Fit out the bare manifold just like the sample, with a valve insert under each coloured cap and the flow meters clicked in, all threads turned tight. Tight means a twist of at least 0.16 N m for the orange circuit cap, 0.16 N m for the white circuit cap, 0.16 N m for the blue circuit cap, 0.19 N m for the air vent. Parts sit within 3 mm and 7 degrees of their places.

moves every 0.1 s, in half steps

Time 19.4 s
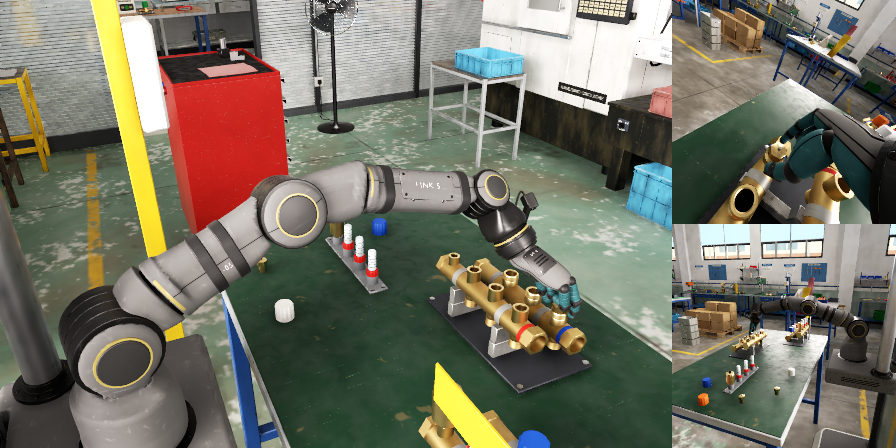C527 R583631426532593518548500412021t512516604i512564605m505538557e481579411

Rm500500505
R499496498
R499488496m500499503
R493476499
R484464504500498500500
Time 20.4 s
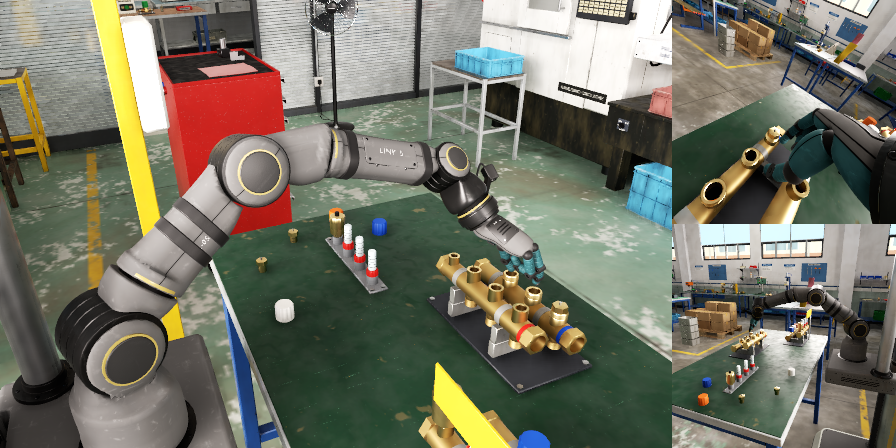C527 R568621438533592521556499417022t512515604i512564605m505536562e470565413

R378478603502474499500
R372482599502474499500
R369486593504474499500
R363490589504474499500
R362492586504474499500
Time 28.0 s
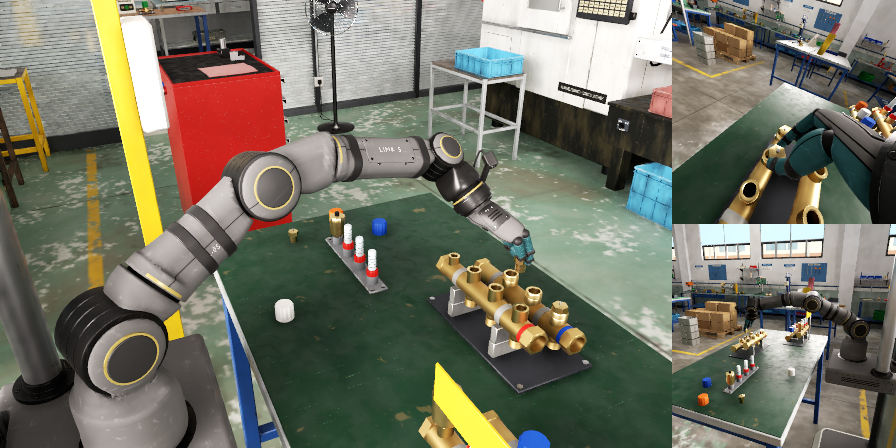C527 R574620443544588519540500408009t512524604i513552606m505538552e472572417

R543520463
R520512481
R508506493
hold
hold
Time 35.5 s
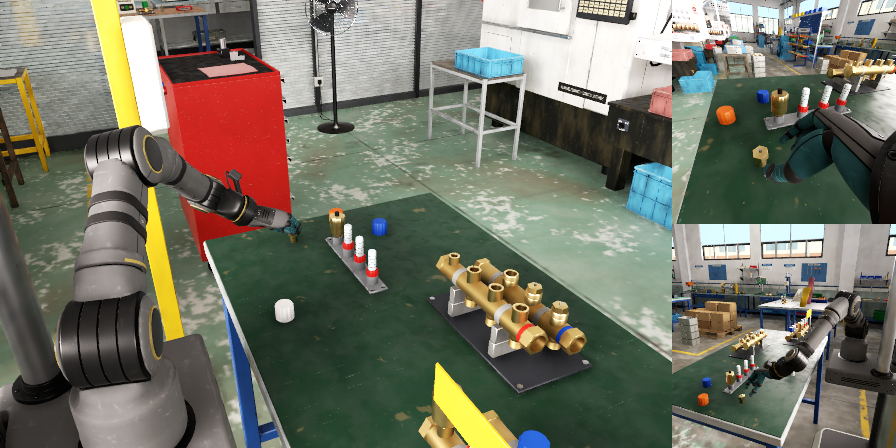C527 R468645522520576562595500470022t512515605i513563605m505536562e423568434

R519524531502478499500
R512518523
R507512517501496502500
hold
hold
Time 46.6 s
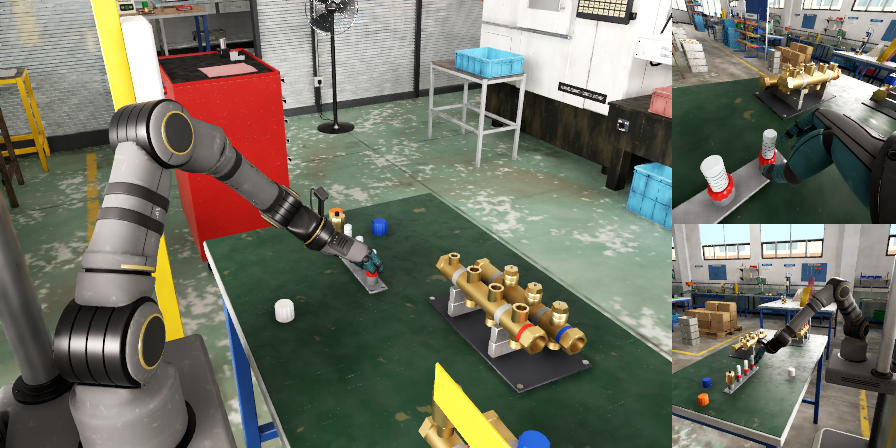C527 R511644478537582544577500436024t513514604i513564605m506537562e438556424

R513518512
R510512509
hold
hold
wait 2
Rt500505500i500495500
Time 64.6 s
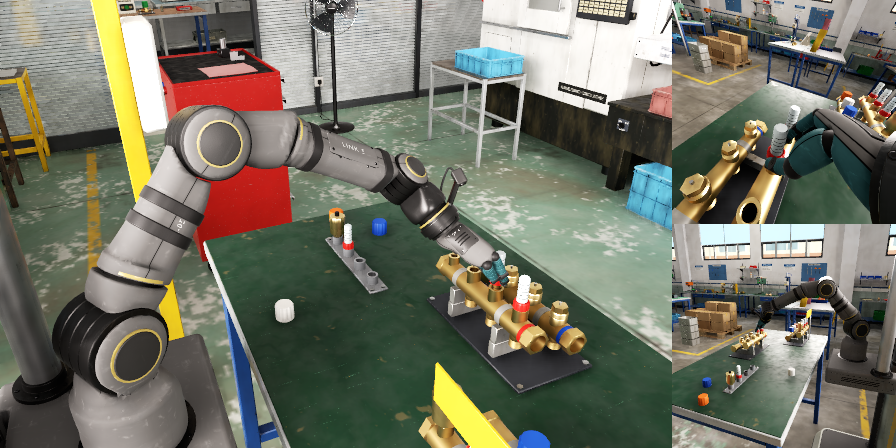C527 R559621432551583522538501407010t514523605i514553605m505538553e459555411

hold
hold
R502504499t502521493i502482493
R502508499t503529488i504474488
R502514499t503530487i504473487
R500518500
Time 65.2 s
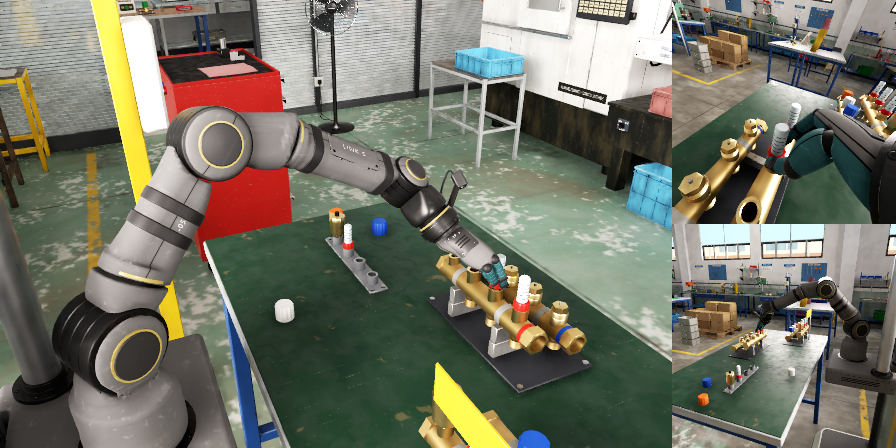C527 R559623432551583522538501407009t515524604i513553605m505538553e459555412

R500520500
R500520500
R500522500
R502524499
hold
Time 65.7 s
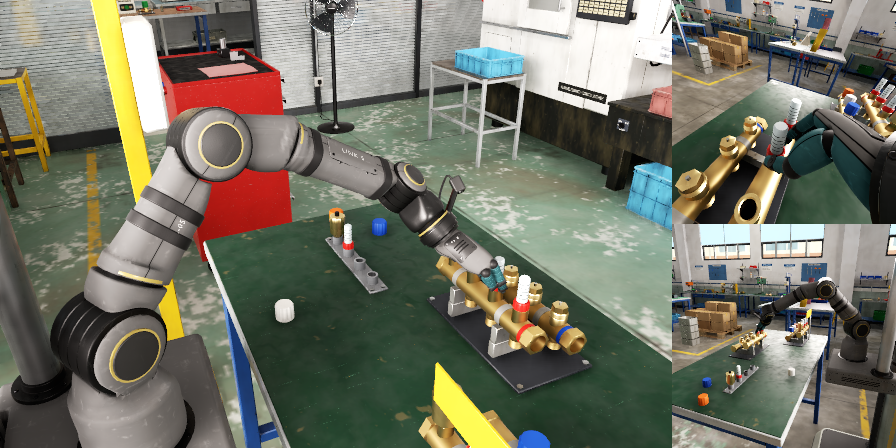C527 R559624432552583522538501407009t517523604i513552605m505538553e459556412

hold
R503520501
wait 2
R503516501
R503510501
R503504501
R503498501
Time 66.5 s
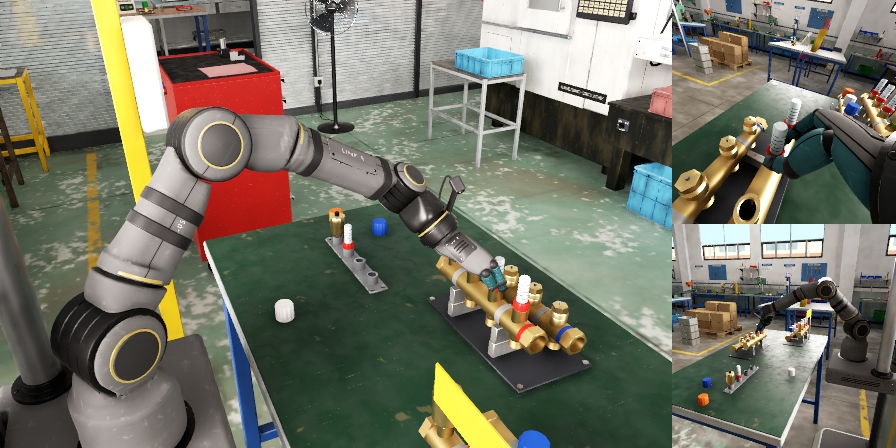C527 R559624432552583522538501407009t517523604i514552605m505538553e459556412

R503494501
R503492501
hold
R500494500
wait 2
Rt502523492i504478491
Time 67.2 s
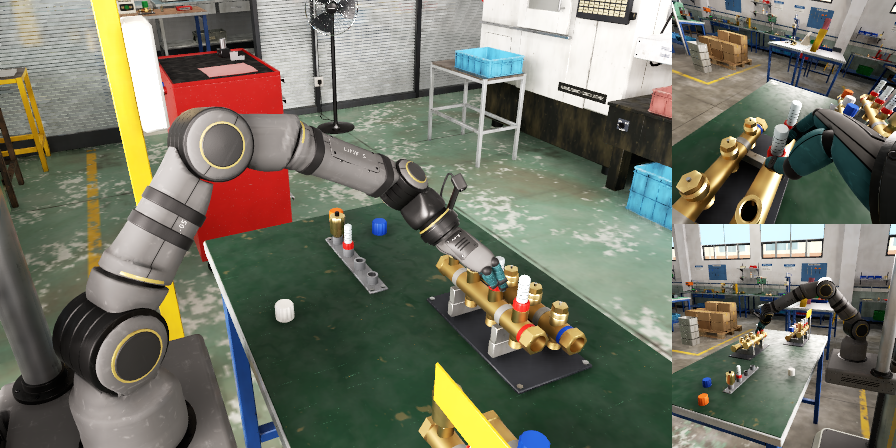C527 R559624432551583521538501407009t515523604i513553605m505538553e459555412

Rt500508498i501492498
Rt500499500i500501500
Rt500499500i500501500
Rt500498500i500501500
Rt500498500i500501500
Rt500495500i500505500m500500501
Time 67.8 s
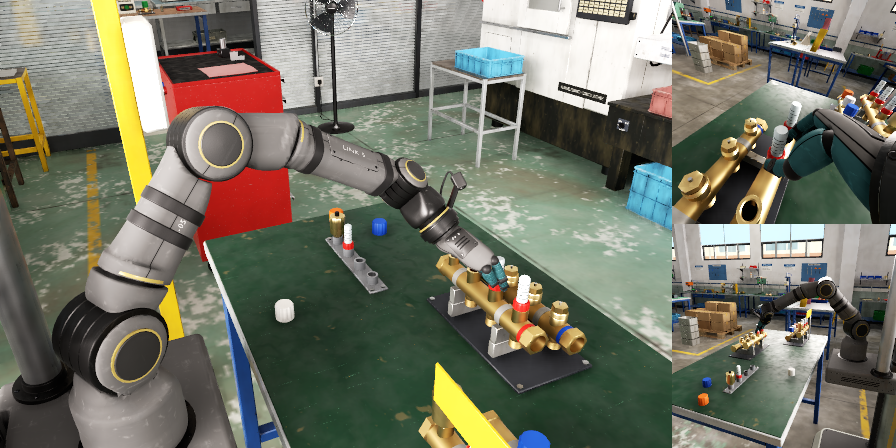C527 R559623432551583522538501407014t514520605i512556606m505538553e459555412

Rt499492500i500510500m500500502
R501500497500502500500t499494500i500508500m500498506
Rm500499507
Rt499499500m500499506
Rm500501504
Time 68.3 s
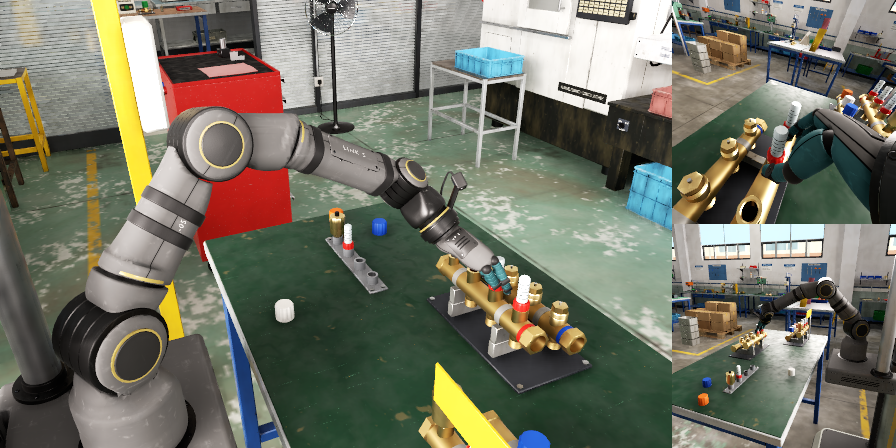C527 R559623432551583521537501407024t513514605i512565606m505536560e459555412

hold
hold
R497494499m500500501
R494486496
R487472494
R482456492
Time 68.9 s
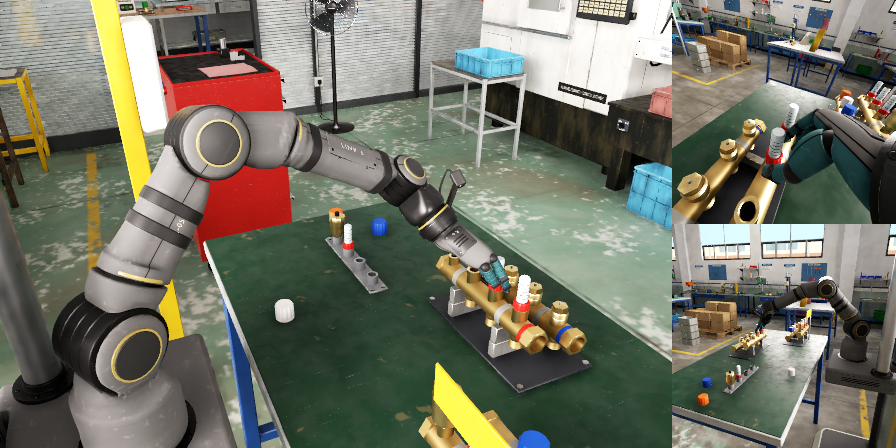C527 R558621432551583521537501407025t513514605i512565606m505537562e458554411

R477434496500498500500
R473416502500496500500
R469400519500492500500
R466392538500488500500
R454400564500484500500
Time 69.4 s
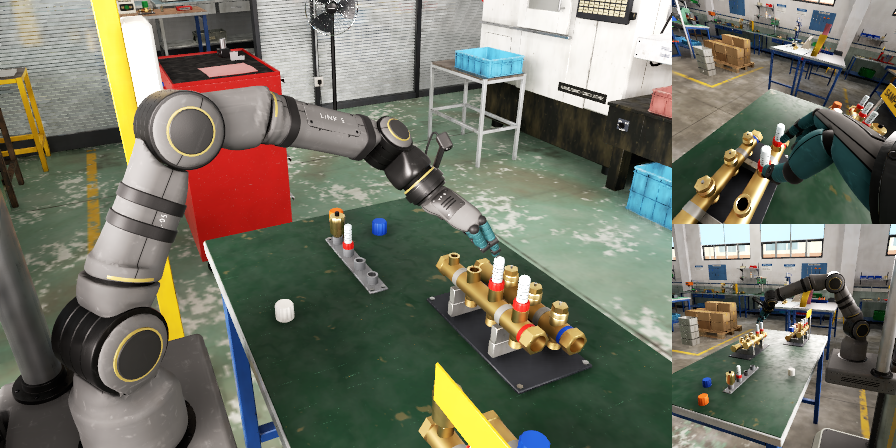C527 R552604434551583523541501409024t513514605i512565606m505537562e451548405

R444418585500478500500
R428444606499472498500
R420464618501468497500
R413482626501466497500
R410494625501466497500
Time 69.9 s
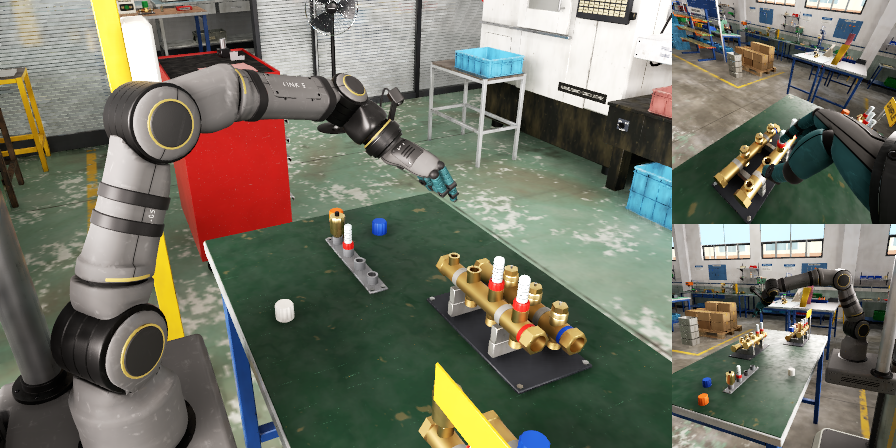C527 R538592456546582533557500418024t513514605i512565606m505537562e445545405

R407510622501466497500
R407528617502466499500
R408550608502468499500
R410570599502470499500
R418594585502474499500
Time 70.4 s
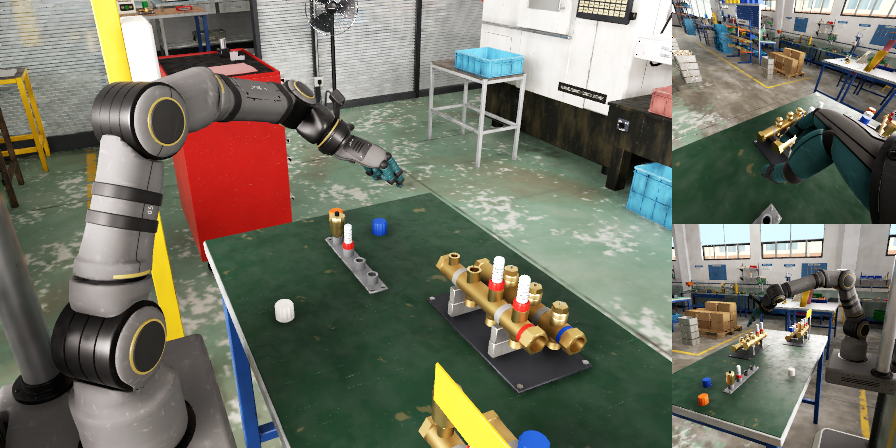C527 R518599480539581543575500434024t513514605i512565606m505537562e440546409

R423612572502476499500
R432626562500480500500e496526545
R438632555500480500500
R442628549502482499500
R448618542502484499500
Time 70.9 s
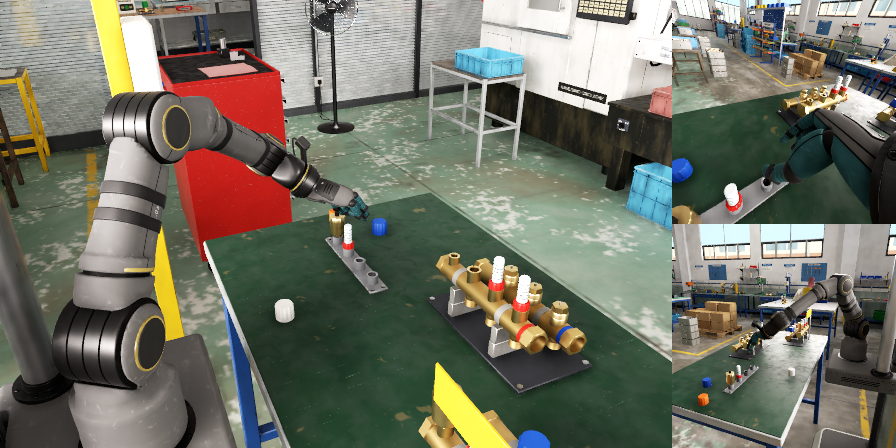C527 R503624494532581549584499446024t513514605i512565606m505537562e439552419

R457590532502488499500
R472562522501492502500
R486534512
R495514504
R498504501500498500500
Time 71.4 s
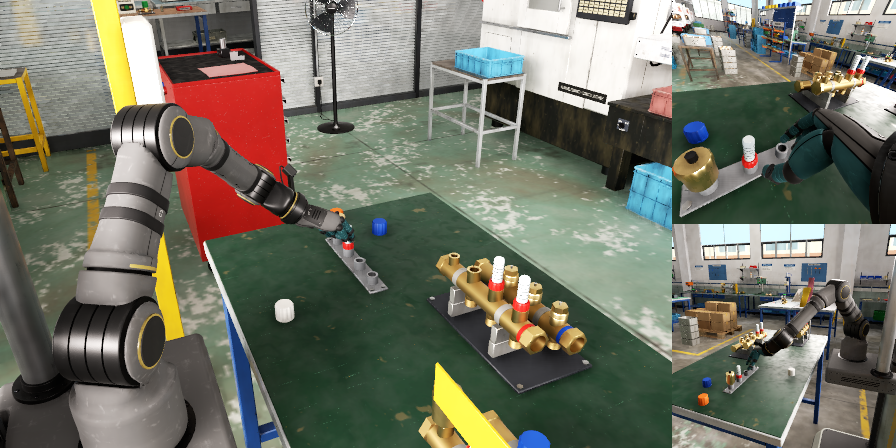C527 R497637499529581551587500450024t513514605i512565606m505537562e438557425

hold
hold
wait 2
R505502502
R507508508
R512518519
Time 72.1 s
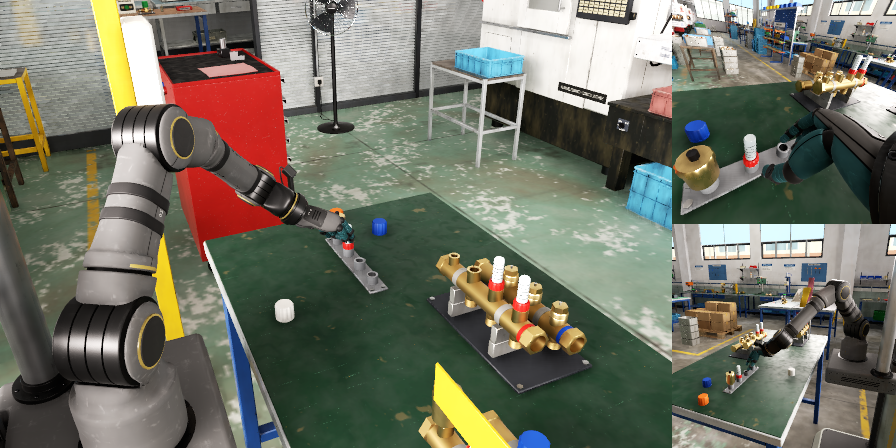C527 R497638500529581551587500451024t513514605i512565606m505537562e438558425

R515526526
R518532529
R520532529
R519528525
R515524522
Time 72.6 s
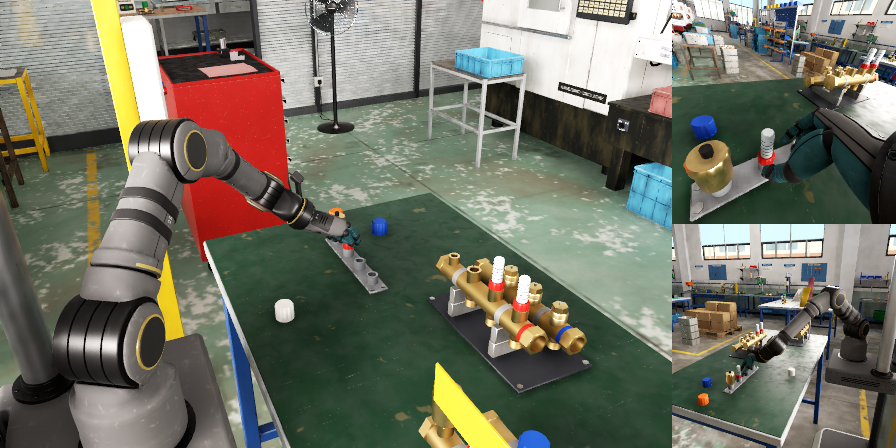C527 R501644506529581551587500451024t513514605i512565606m505537562e440565431

R510518515
R506512510
hold
hold
hold
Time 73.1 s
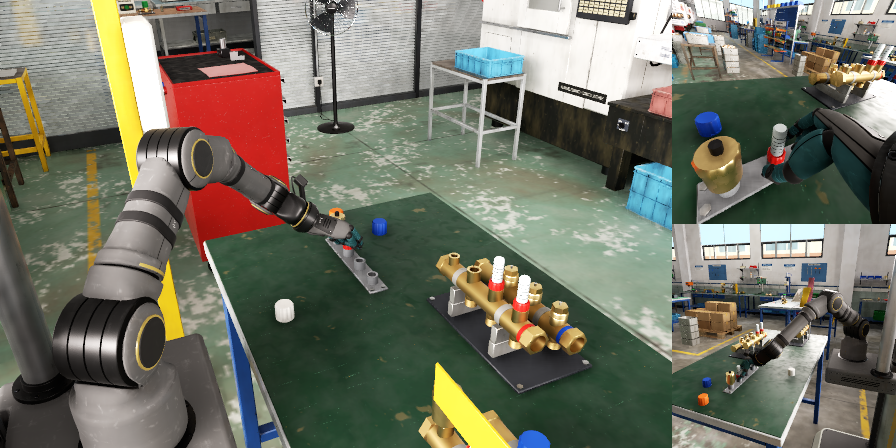C527 R502646508529581551587500451024t513514605i512565606m505537562e441568433

R502500499503502501500t500503500i500496500
Rt500505500i500494500
Rt500505500i500494500
R501498497t500505500i500494500
Rt500505500i500494500
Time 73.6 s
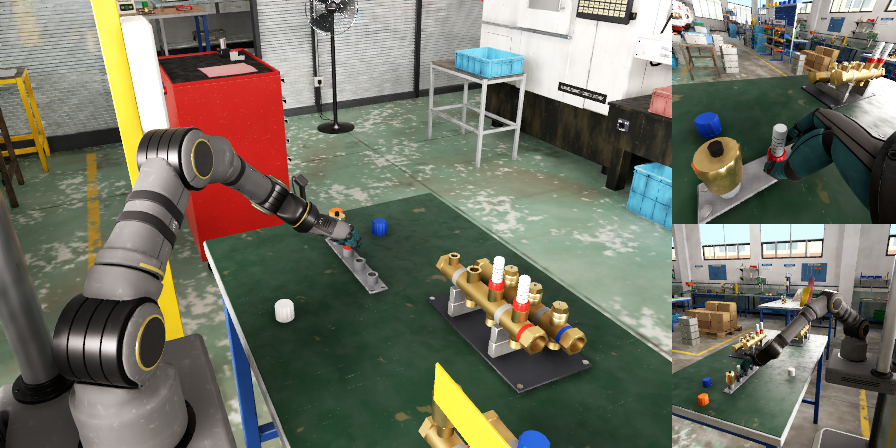C527 R502647508529580552587501450015t513519605i513558606m505537562e441568433

R501498497500502500500t499505500i500493500
Rt500505500i501493500
Rt500501499i500497499
R502492499t501507498i501492497m500500499
R502484499t501514496i502487495m500500497
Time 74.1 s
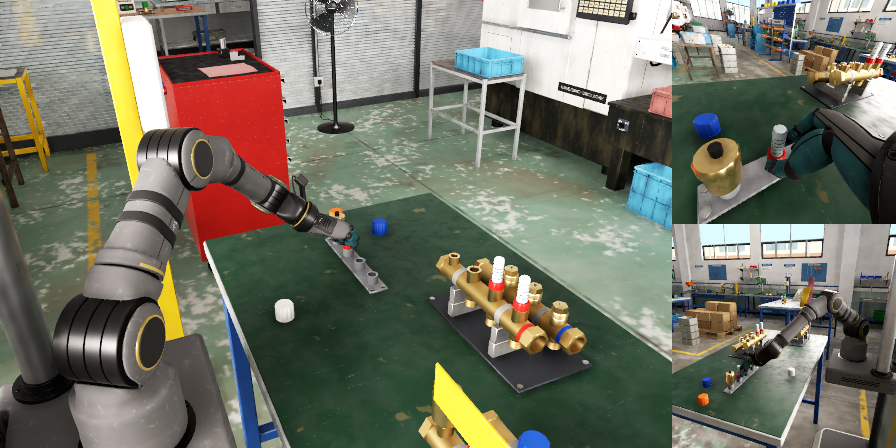C527 R502646508530580551586500450011t513521605i513553605m505537562e441568433

R501466497t502518495i503484495
R504450494500502500500m500500497
R516434485500506500500i502485495m500500497
R533428469500512500500i502484494
R558426446500520500500m500500497
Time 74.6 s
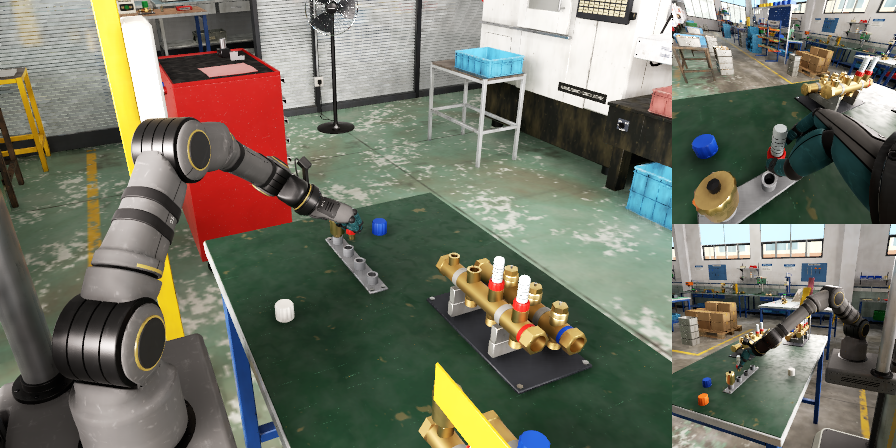C527 R505635505532580550584500446010t513522604i513553605m505537557e441563430

R578426426500528500500
R596430407500534500500
R603436396498536501500m500500498
R603442387498538501500
R604448383500540500500
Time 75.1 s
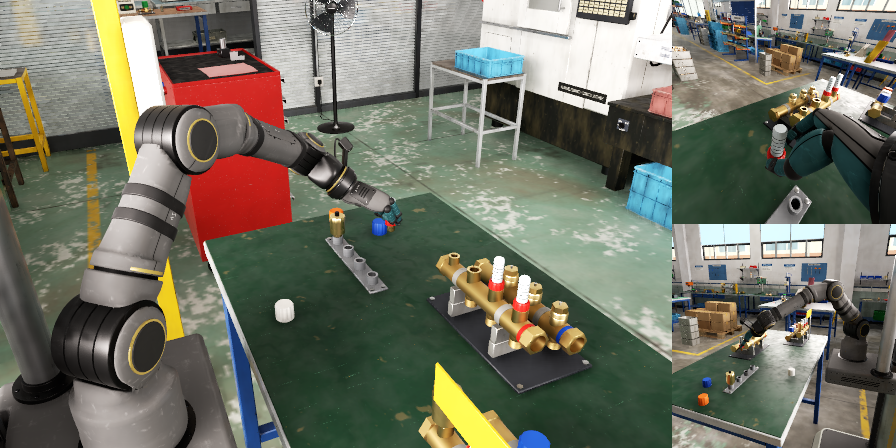C527 R525621485543581541569500427010t513522604i513552605m506537554e446557422

R602454377500542500500m500501498
R600460374500542500500
R596466369500542500500
R592472368500542500500
R580484377499540498500
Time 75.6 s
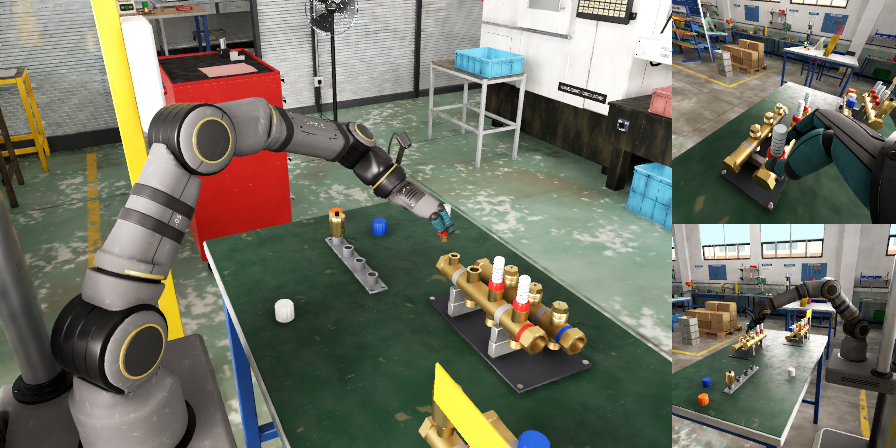C527 R545614459553581527544501410010t513522604i513552605m506538553e452555417

R567496393499534498500
R547506425500524500500
R530510451500514500500
R516508474
hold
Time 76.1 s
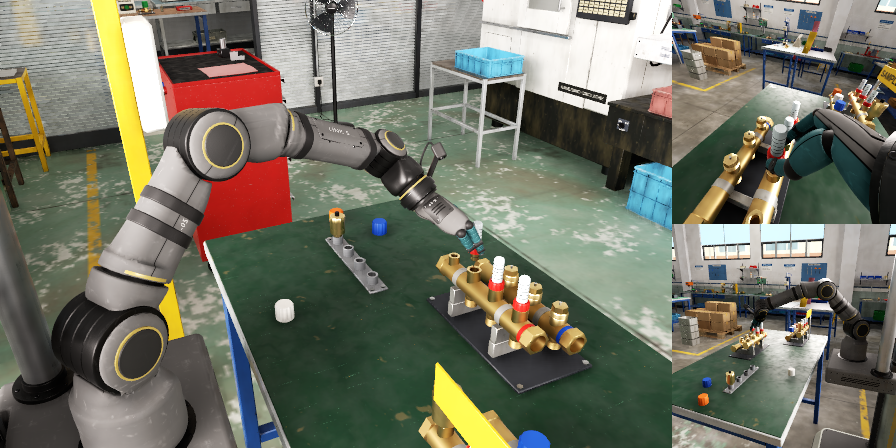C527 R553615446556581519531500405010t513522604i513552605m506538553e457557416

hold
hold
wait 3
R500502500
R500506500
R500514500
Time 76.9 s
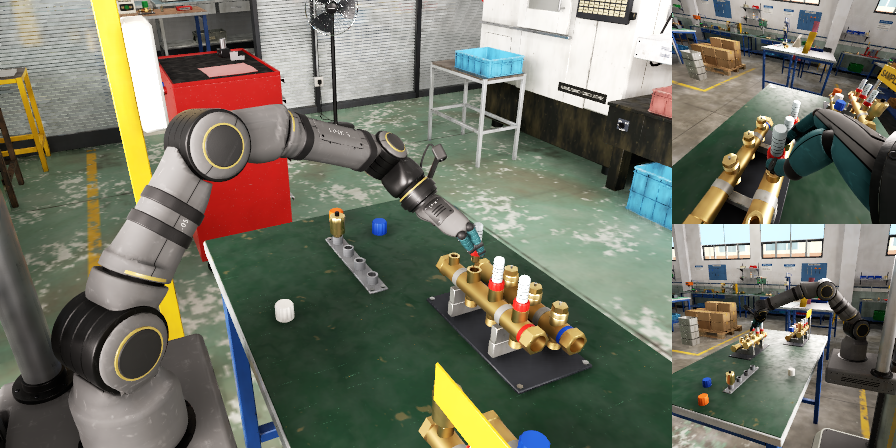C527 R553616446556581519531500405010t513522604i513552605m506538553e457557416

R500520500e508506499
R499524498
R499524498
R501520497
R502516499
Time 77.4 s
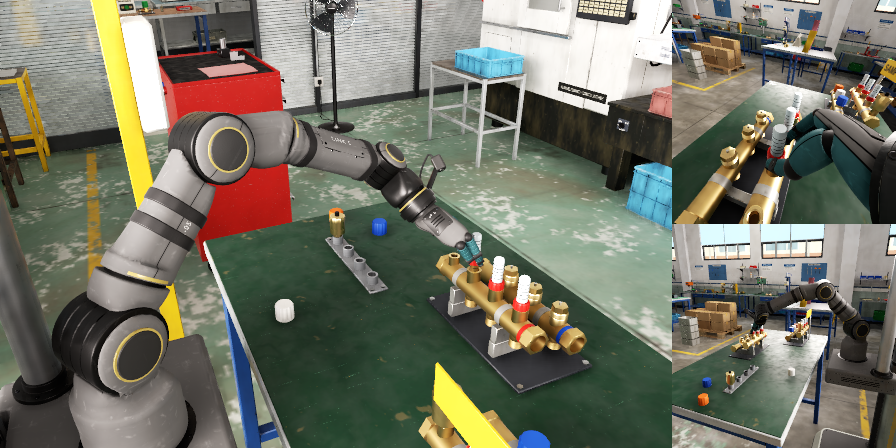C527 R553621446556580519531500405010t513522604i513552605m506538553e458558416

hold
hold
hold
hold
R499504498t503525491i504478490
R499508498t504529488i505474487
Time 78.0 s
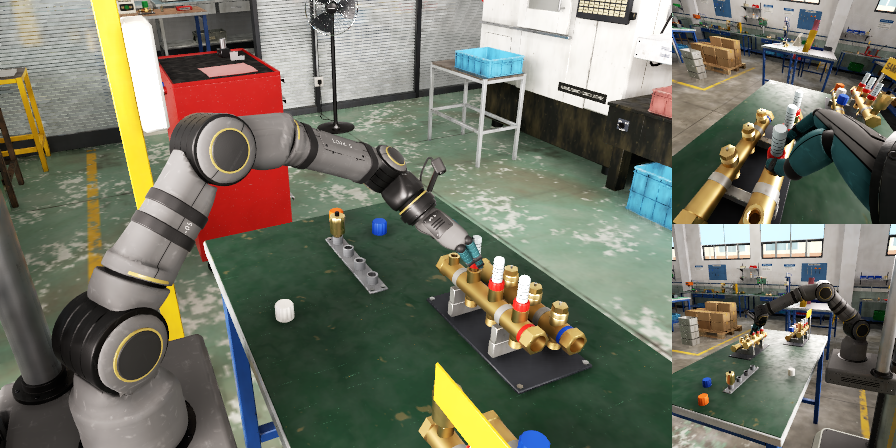C527 R553622446556581519531500405010t513522604i513552605m506538553e459558416

R499514498t504530488i505473487
R502518499
R502520499
R502520499
R502522499
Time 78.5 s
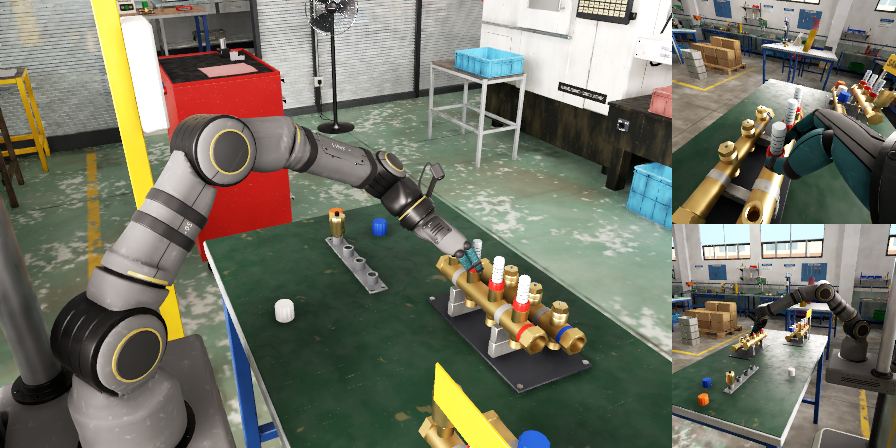C527 R553624446557580519532500405009t516523604i514552605m506538553e459559417

R502522499
hold
R503520501t500529488i504472486
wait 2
R504514500
R504510500
R504502500
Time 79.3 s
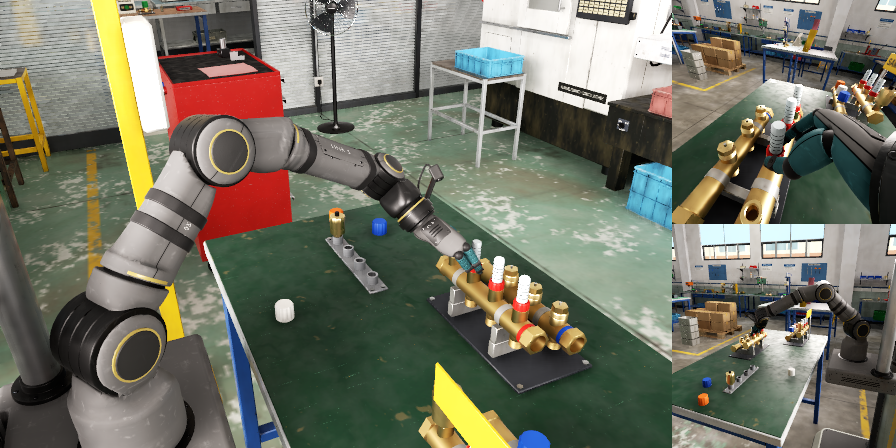C527 R553624446557580519532500405009t516523604i515552605m506538553e459559417

R504496500
R504492500
R503490501
R502492499
R502492499
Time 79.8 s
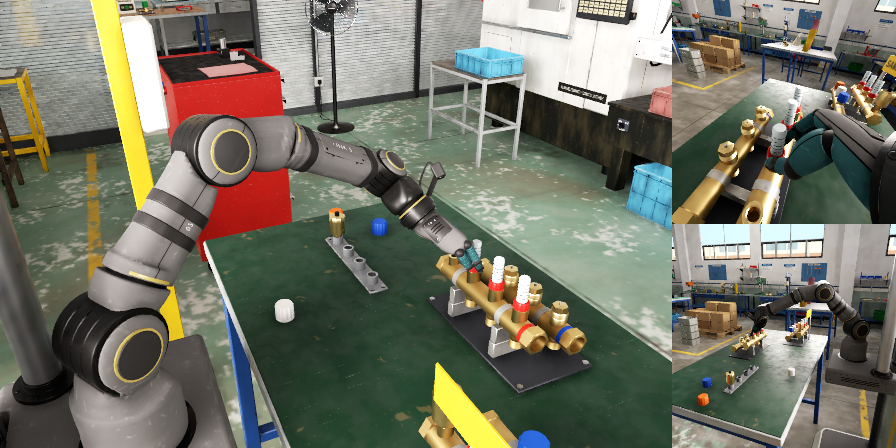C527 R553624446556581518531500405009t514523604i514552605m506538553e459559417

hold
Rt504529488
hold
hold
Rt502515496i502485495
R502494499500502500500t499500500i500499500
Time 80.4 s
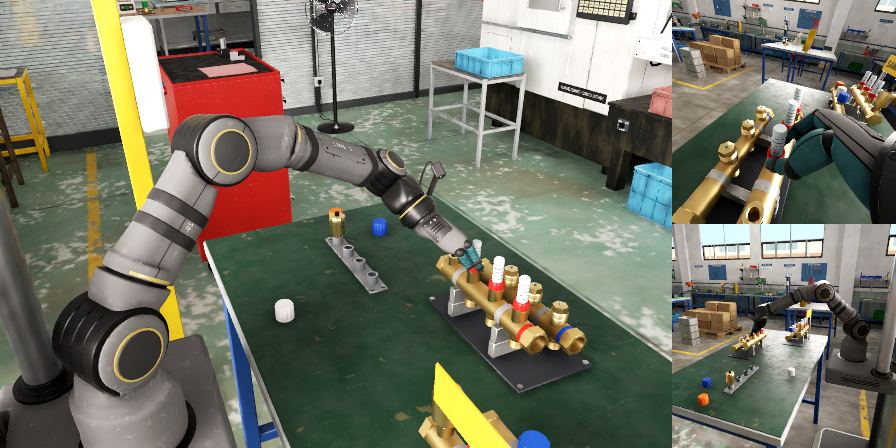C527 R553623446556581519531500405010t513523604i514553605m506538553e459559417

Rt500499500i500501500
Rt500499500i500501500
R499498498t501499500i500501500
Rt501498500i500502500
Rt501492499i500509499m500499504
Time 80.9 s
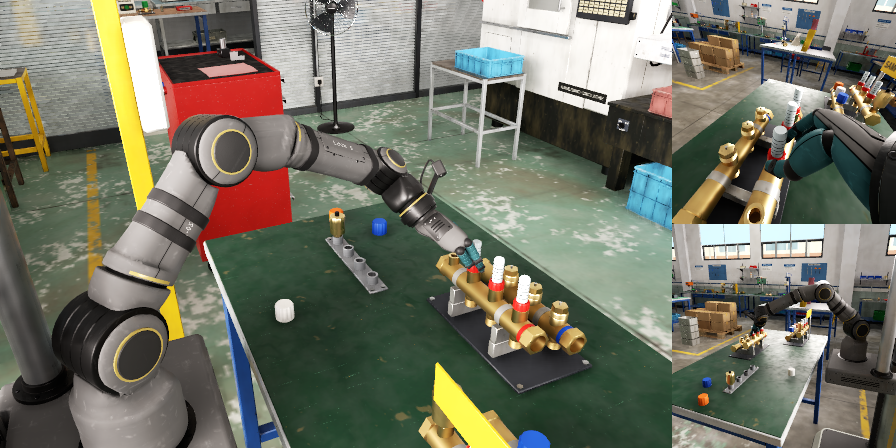C527 R553623446556581518530500405015t513520605i514556606m506538553e459559417

Ri500509499m500498506
Rt500495500m500498506
Ri499503500m500500505
R499496498t499496500i499505500m500501504
R497492497t499495500i499506500
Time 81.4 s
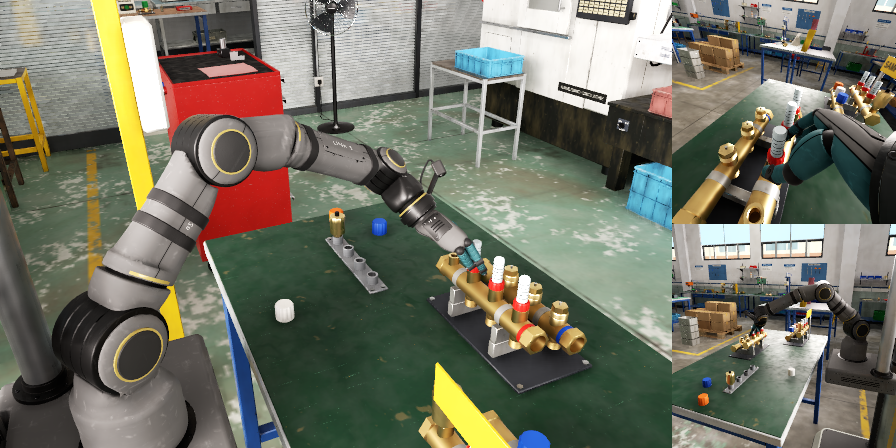C527 R553623446556581518530500405027t513512604i513566605m506537561e459559417

R490480496t500496500
R484468491
R469458493499496503500m500500501
R454456497498488505500
R429466507496476510500
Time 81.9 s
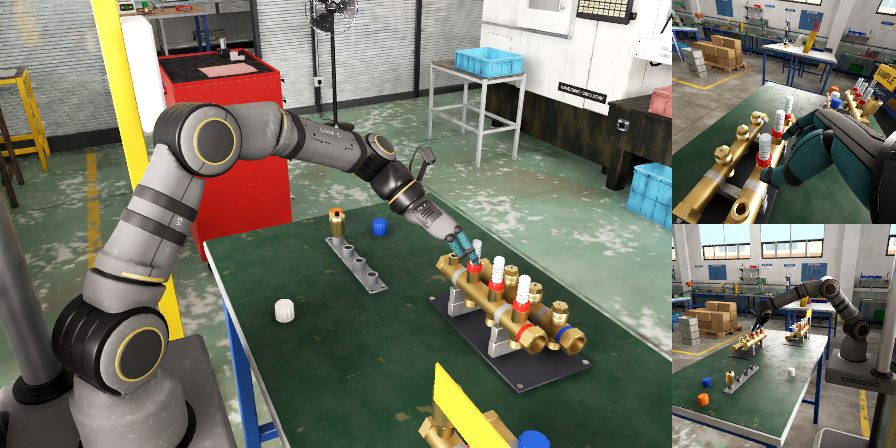C527 R547616445554582520534500406032t513509604i512570605m505537562e455554414

R403480517492460518500
R380496524488448524500
R366510530483438526500
R359524529479432528500
R355534526474430528500
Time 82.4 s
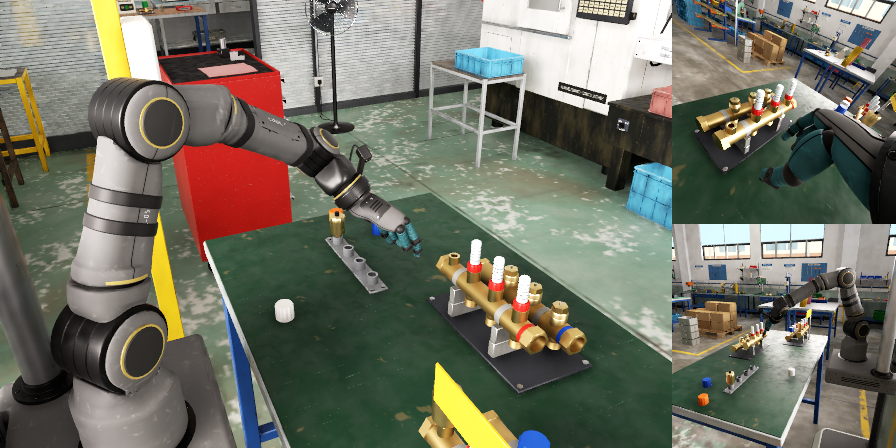C527 R521617451531591527568499427032t513509604i512570605m505537563e443544402

R354542522472428526500
R354548518470428523500
R356554511469428519500
R358560505467428515500
R366564500467430513500
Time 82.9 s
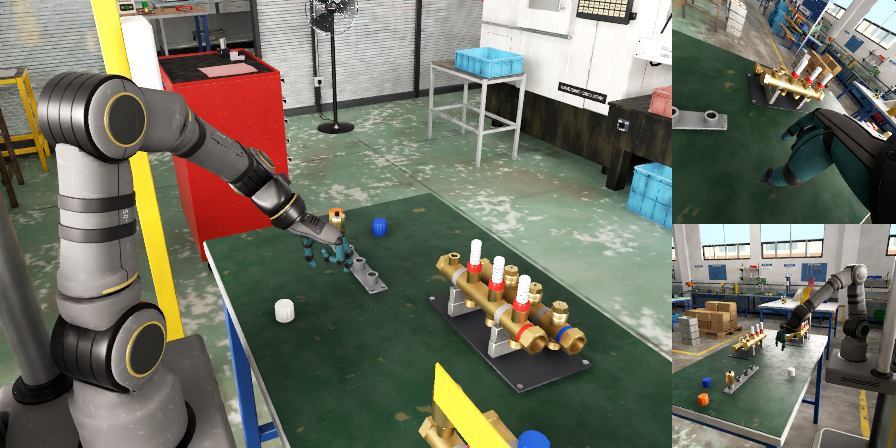C527 R490628454506599515595499470032t513509604i512570605m505537563e435540392

R377564495469436508500
R398556493474448506500
R426542493480462504500
R455528496488476503500
R478514498
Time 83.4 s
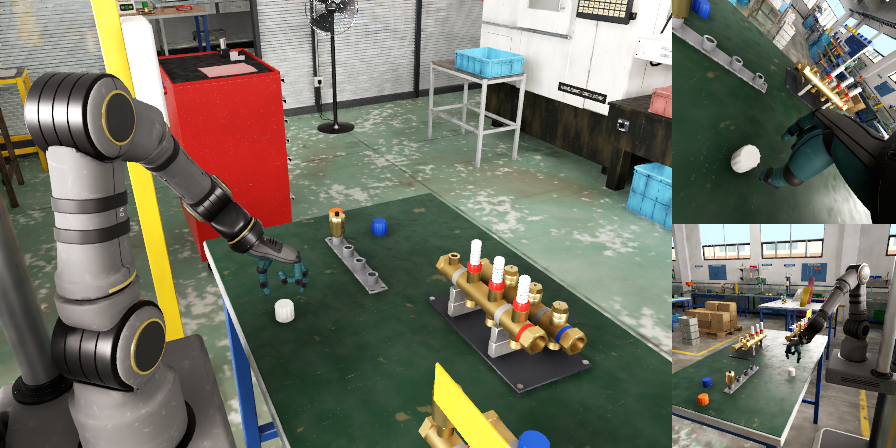C527 R472638452501600500600499501032t513509604i512570605m505537563e432540391

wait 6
R504500499
hold
hold
Rt500499500i501501500
Rt500495501i502506501m499500510
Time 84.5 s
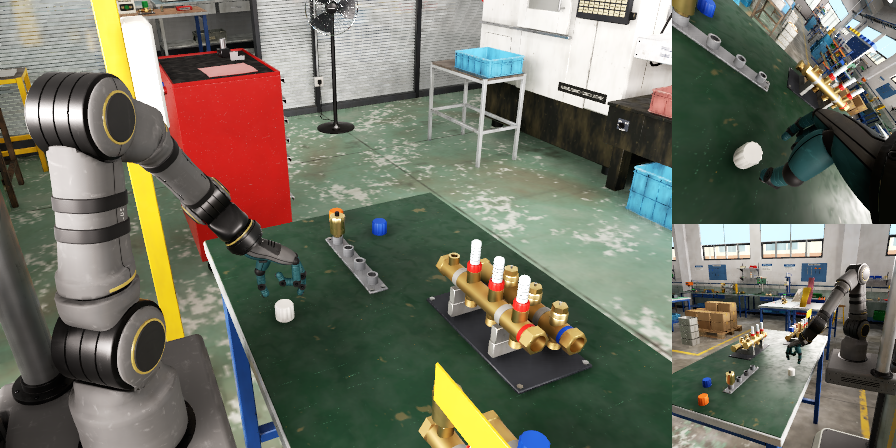C527 R472638452500600500600500502032t513509604i513570605m505537563e432540391

Rt500489500i504510501m498512529
Rt500484499i505515499m499531539
Rt500486498i505510499m501549531
Ri504507499m501538515
Ri502505499m501523502
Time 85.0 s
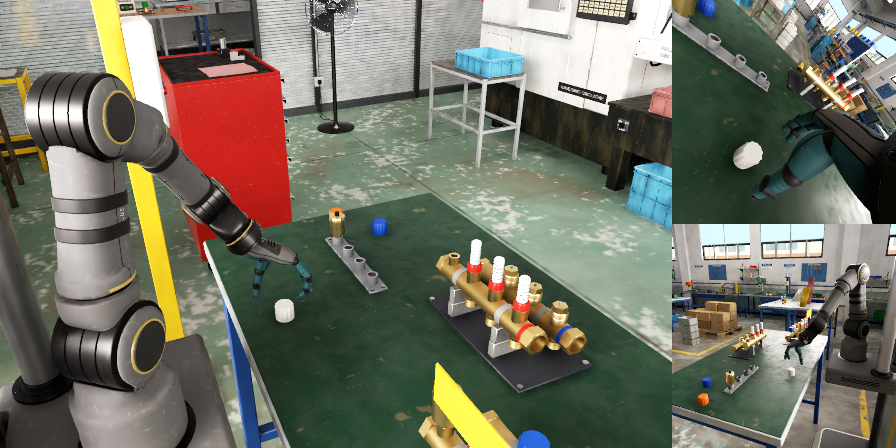C527 R472638452500600500600500502078t513491603i519586605m505579606e432540391

Rt500498500m501511499
hold
hold
Rm500501500
R503504501t500510501i500494501m500494500
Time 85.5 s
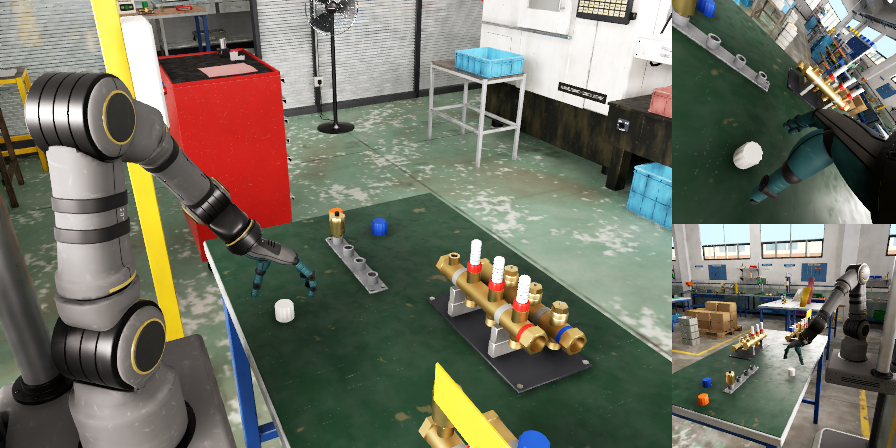C527 R472638452500600500600500502080t513490603i520589604m506590605e432540391

R501512504t500512501i500489501m500488500
R500524511t500512501i500486501m500488500
R499538518498498501500t500511500i500488500m500488500
R499546520t500504500i500499500m500498500
R500546517t500514499i500495500m500494499
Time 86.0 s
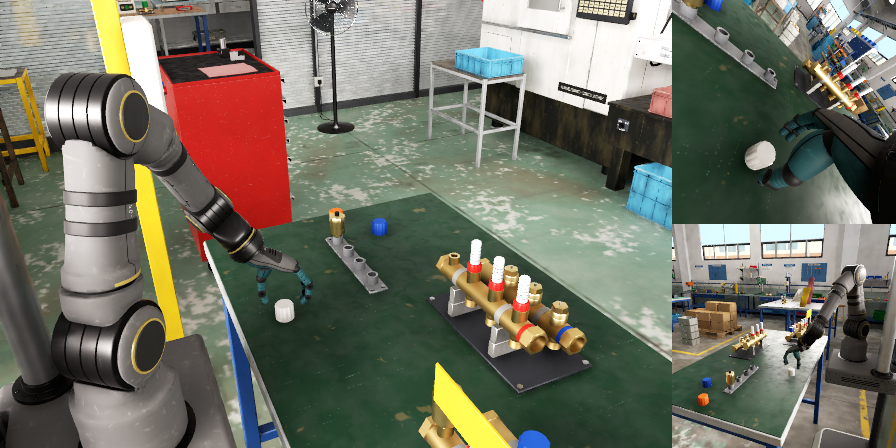C527 R471645455500600499600500503057t513506605i520575605m506575605e434541397

R501538513t500503500m500496500
R500528506t500508500m500495500
R500518504t500497500
Rm500499500
R502502499
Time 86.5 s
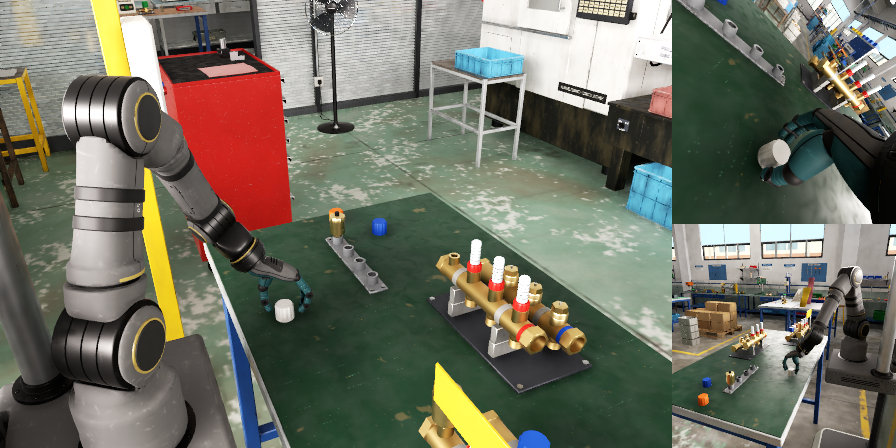C527 R471649457500600499600500503048t513509604i520570605m506570605e435543403

hold
hold
Rt500505500i500495500m500495500
hold
R502500499501502502500t500505500i500495500m500495500
Rt500504500i500495500m500495500
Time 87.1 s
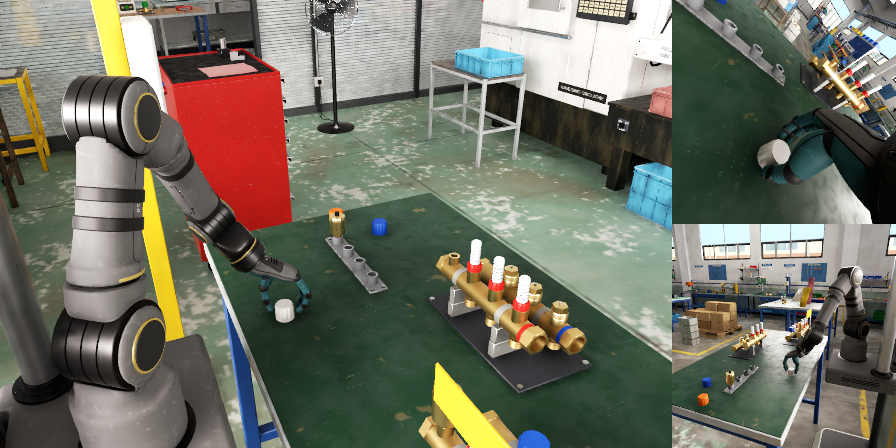C527 R471649457500600499600500503039t513513604i520565606m505565605e435543403

Rt500504500i500495500m500495500
Rt500504500i500495500m500495500
Rt500504500i500495500m500495500
R502498499500502500500t500504500i500494500m500495500
Rt500499500i500494500m500501500
